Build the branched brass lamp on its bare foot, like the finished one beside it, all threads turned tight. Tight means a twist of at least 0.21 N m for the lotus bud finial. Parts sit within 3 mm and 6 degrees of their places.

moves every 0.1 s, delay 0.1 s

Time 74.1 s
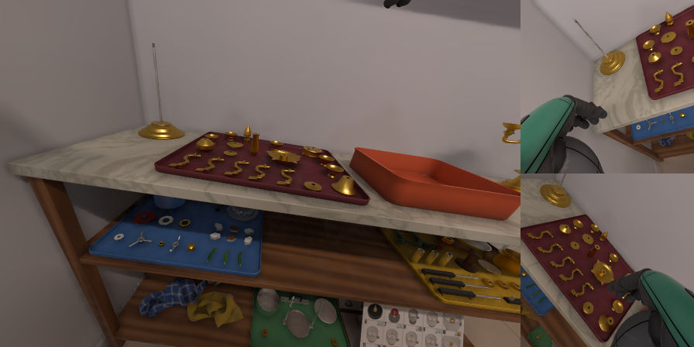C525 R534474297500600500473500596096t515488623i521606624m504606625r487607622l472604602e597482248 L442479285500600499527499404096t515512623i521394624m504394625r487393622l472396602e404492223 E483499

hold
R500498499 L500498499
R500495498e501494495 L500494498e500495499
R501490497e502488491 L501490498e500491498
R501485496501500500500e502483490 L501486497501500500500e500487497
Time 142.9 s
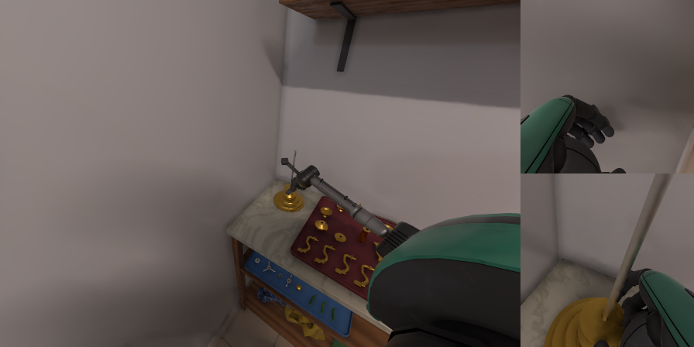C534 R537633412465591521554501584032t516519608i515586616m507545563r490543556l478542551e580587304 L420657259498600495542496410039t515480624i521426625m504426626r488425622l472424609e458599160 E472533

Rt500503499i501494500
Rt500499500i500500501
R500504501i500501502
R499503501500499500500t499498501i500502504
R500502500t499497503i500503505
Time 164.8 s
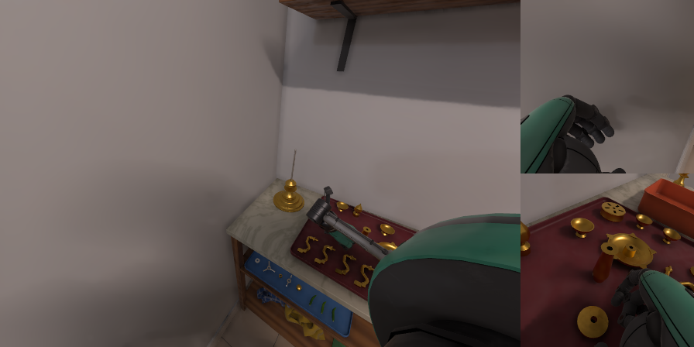C534 R578647356512594532593500462029t516516607i516578608m506543575r490540566l479539559e593594279 L420657259498600495542496410039t515480624i521426625m504426626r488425622l472424609e458599160 E472533

R506514507
R502511502
R500506500
hold
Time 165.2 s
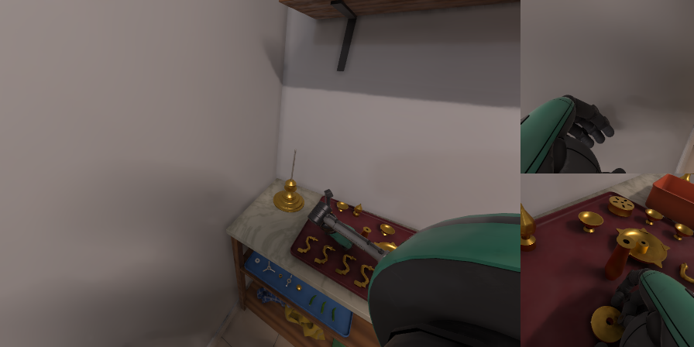C534 R581653358512594531593500462029t516516607i516578608m506543575r490540566l479539559e591595280 L420657259498600495542496410039t515480624i521426625m504426626r488425622l472424609e458599160 E472533

R500500500
hold
Rt500502500i500497500
Rt501505500i501495500
Ri501495500
Rt500504500i500498500
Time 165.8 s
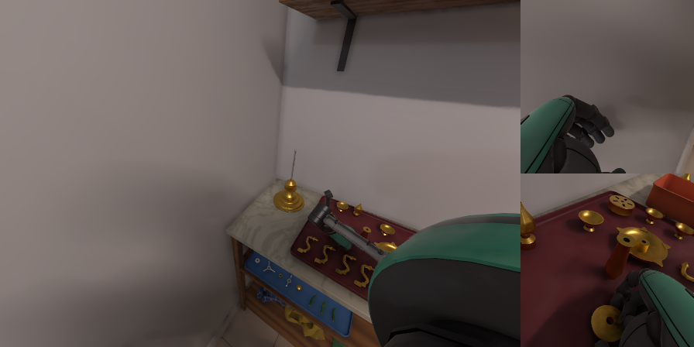C534 R581653358512594532593500462025t516519607i516574608m506543575r490540566l479539559e591596280 L420657259498600495542496410039t515480624i521426625m504426626r488425622l472424609e458599160 E472533

Rt499501499i500498499
Rt500507498i501492497m500500497r500500498l500500498
Rt501512496i502486494r500500497
Rt502514496i503485494m500500497r500500497l501500497
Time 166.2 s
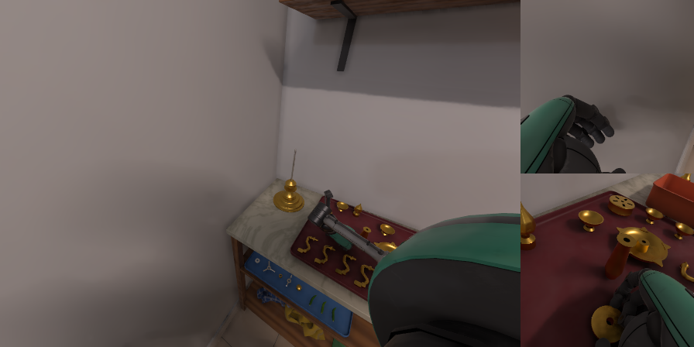C534 R581653358512594532593500463022t516521606i517572607m506543573r490540565l479539558e591596280 L420657259498600495542496410039t515480624i521426625m504426626r488425622l472424609e458599160 E472533

Rt502515496i503485495m500500497r500500497
Rt501517495m500500497r500500497l501501498
Rt501517494m500500497r500500497l500501498
Rm500500497r500500497l500500498
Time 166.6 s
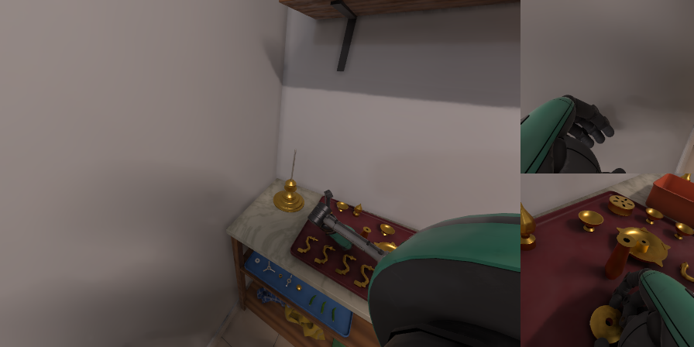C534 R581653358512594532593500462021t517521607i518571606m506543569r490540561l479540555e591596280 L420657259498600495542496410039t515480624i521426625m504426626r488425622l472424609e458599160 E472533

Ri501486495m500500497r500500497l500500498
R500499500
R500494500m500500497r500501498l500501498
R500488500
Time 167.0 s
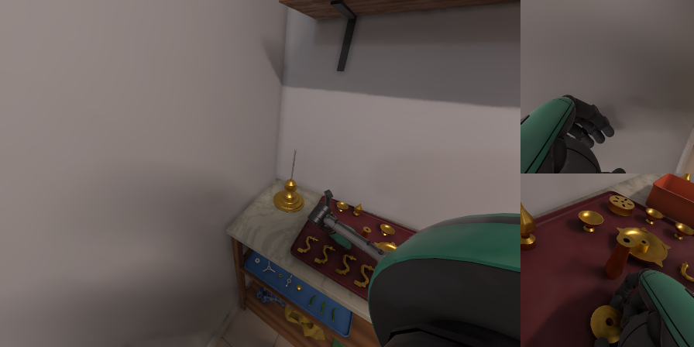C534 R581653358512594532593500463021t517521607i517571607m506543566r490540558l479540553e591595280 L420657259498600495542496410039t515480624i521426625m504426626r488425622l472424609e458599160 E472533

R500477500e508492503
R499467501t501517493i502487496m500501499r499501499l500501499
R498459505501498499500
R496457511501496499500e512481515
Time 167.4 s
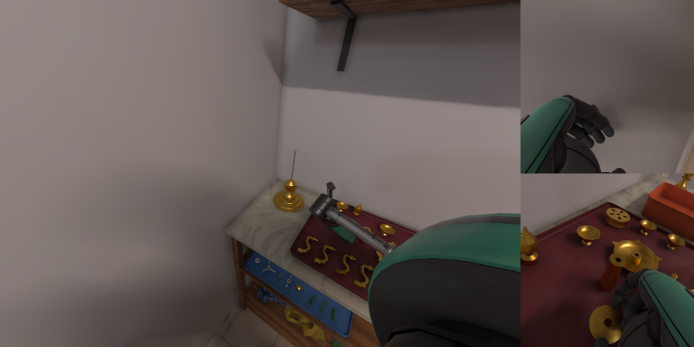C534 R581644359512594532593500463021t517521608i517570606m506544564r490541557l478541551e594593281 L420657259498600495542496410039t515480624i521426625m504426626r488425622l472424609e458599160 E472533

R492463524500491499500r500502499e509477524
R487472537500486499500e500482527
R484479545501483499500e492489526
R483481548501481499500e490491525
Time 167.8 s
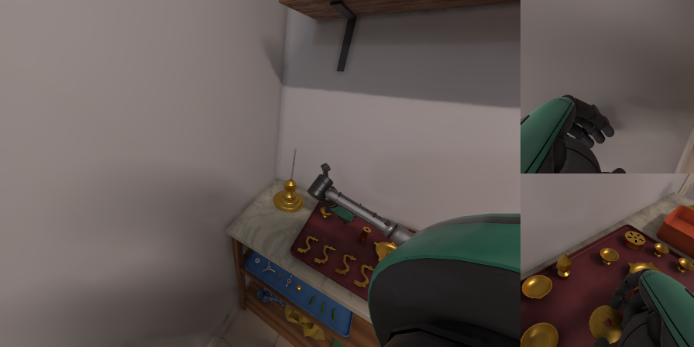C534 R576628371509593534597499478021t517521608i517570607m506544563r490543556l478542551e596585290 L420657259498600495542496410039t515480624i521426625m504426626r488425622l472424609e458599160 E472533

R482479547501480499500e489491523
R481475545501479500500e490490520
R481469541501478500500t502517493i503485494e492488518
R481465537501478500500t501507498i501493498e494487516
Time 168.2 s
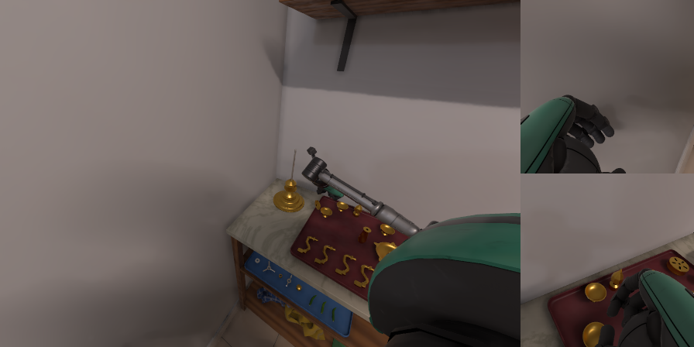C534 R568618390499593536600499507000t518536602i519558603m506544563r490543556l478542551e591581300 L420657259498600495542496410039t515480624i521426625m504426626r488425622l472424609e458599160 E472533

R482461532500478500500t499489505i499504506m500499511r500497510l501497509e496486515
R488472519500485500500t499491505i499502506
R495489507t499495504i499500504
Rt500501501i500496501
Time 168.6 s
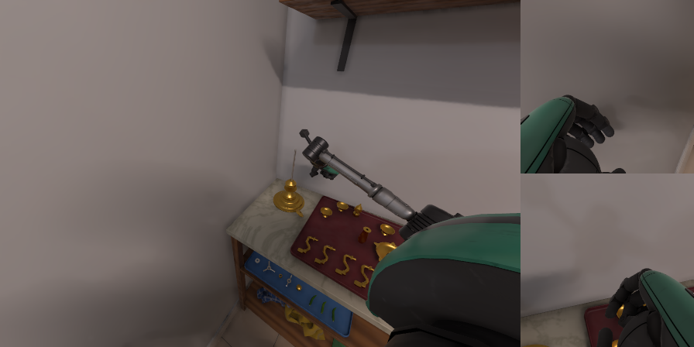C534 R562605401490593535595498532005t517530606i519558607m506543573r490540565l479539559e589576306 L420658259498600495542496410039t515480624i521426625m504426626r488425622l472424609e458599160 E472533

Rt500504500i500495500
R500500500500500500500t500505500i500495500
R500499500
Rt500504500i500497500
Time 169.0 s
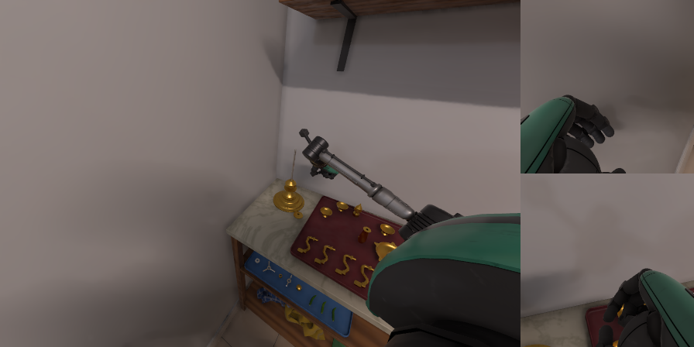C534 R561605401490593535595498532000t517535606i519553608m506543574r490540566l479539560e589576306 L420657259498600495542496410039t515480624i521426625m504426626r488425622l472424609e458599160 E472533

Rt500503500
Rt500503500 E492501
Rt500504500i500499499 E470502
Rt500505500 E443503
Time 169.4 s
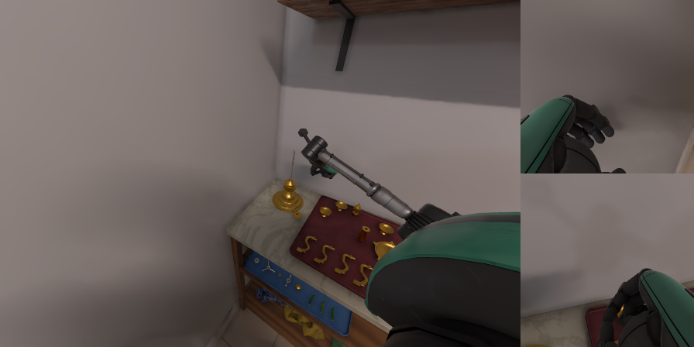C534 R560605401490593535595498532000t517538607i519552609m506543574r490540566l479539560e589576307 L420657258498600495543496410039t515480624i521426625m504426626r488425622l472424609e458599159 E472533

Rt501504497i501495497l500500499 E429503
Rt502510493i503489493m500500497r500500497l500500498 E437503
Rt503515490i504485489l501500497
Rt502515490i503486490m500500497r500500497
